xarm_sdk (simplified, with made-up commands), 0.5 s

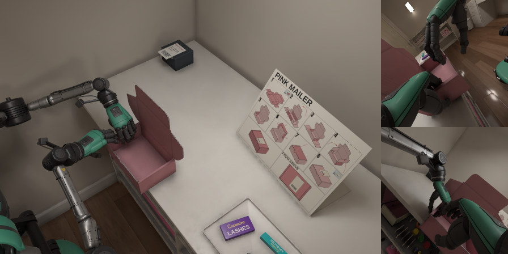R 476 67 898, 39 11 -91, 87 26 41, 54, tips 15 13 124, 21 82 126, 4 82 125, -13 83 122, -27 85 110. L 563 110 834, -2 -16 -99, 4 99 -16, 9, tips 14 -37 124, 21 -60 126, 4 -60 124, -12 -61 121, -28 -60 109. Base. Camera 288 -713 1820, 39 54 -75, 79 -61 -2
right.set_servo_cartesian([475.7, 67.3, 897.7, 155.9, 0.2, 106.6])
right.set_gripper_position(477)
right.move_thumb(14.8, 13.3, 124.4)
right.move_index(20.8, 82.0, 125.5)
right.move_middle(3.9, 82.2, 125.0)
right.move_ring(-12.7, 82.8, 121.6)
right.move_little(-27.2, 84.9, 109.6)
left.set_servo_cartesian([562.8, 110.3, 834.4, -170.6, -0.5, 177.7])
left.set_gripper_position(77)
left.move_thumb(14.4, -36.5, 124.0)
left.move_index(20.8, -60.2, 125.6)
left.move_middle(3.9, -60.2, 124.0)
left.move_ring(-12.5, -61.4, 120.7)
left.move_little(-27.7, -60.5, 109.2)
base.move(0.0, 0.0, 0.0)

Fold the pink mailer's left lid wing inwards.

right.set_servo_cartesian([493.0, 25.5, 907.5, 161.9, 1.1, 121.7])
right.set_gripper_position(452)
right.move_thumb(15.0, 13.7, 124.4)
right.move_index(20.8, 80.6, 125.6)
right.move_middle(3.8, 80.3, 125.0)
right.move_ring(-12.7, 81.2, 121.6)
right.move_little(-27.2, 82.9, 109.6)
left.set_servo_cartesian([560.7, 110.5, 855.5, -170.6, -0.6, 182.3])
left.set_gripper_position(208)
left.move_thumb(15.3, -26.1, 124.8)
left.move_index(20.8, -67.7, 125.6)
left.move_middle(3.9, -68.6, 125.1)
left.move_ring(-12.5, -68.6, 121.7)
left.move_little(-27.6, -70.8, 109.3)
base.move(0.2, 0.1, 0.0)
